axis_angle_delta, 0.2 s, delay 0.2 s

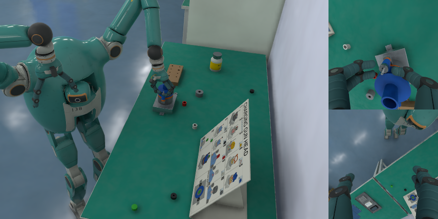R 322 -187 395, 0 0 -100, 0 100 0, 126, tips 0 -75 146, 12 74 147, -12 74 147. L 301 367 114, 24 6 -97, -94 -22 -25, 31, tips 0 25 130, 12 -23 131, -12 -23 130. Base. Camera 1214 -500 1067, -55 53 -64, 67 74 3

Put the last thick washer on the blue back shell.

right position: 0.0 0.0 0.0
left position: 0.0 0.0 3.8; rotation: -0.60 -0.80 0.03 0.1; gripper: 3.1; thumb: 0.0 0.0 0.0; index: 0.0 0.0 0.0; middle: 0.0 0.0 0.0
base: 0.0 0.0 0.0
